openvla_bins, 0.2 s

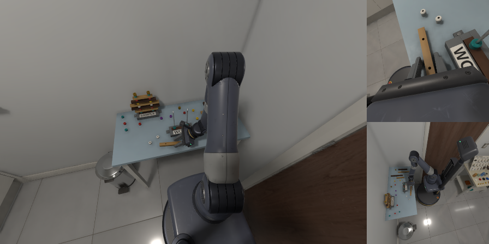R -44 123 790, -71 48 52, -9 -79 60, 33. Base. Head -14 53. Camera 719, 0 -61 -79

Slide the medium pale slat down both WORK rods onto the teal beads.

128 128 128 128 128 128 4 128 128 128 128 128
